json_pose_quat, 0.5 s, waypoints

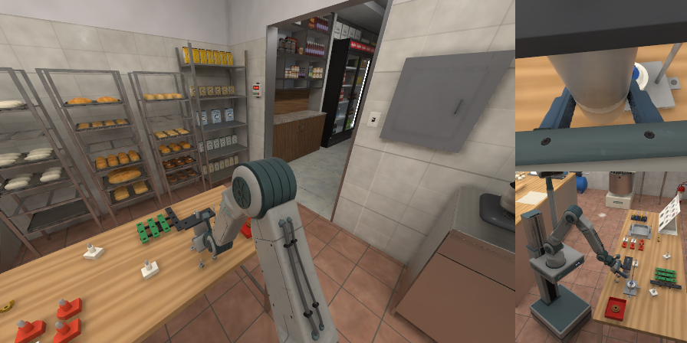R 592 213 96, 74 34 -58, 42 -91 -1, 56. Base. Camera 13 126 697, 85 -24 -47, -27 -96 0
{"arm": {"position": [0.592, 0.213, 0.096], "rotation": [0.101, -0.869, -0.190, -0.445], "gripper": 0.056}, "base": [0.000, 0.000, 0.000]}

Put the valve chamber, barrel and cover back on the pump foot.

{"arm": {"position": [0.610, 0.173, 0.110], "rotation": [0.103, -0.867, -0.188, -0.450], "gripper": 0.046}}
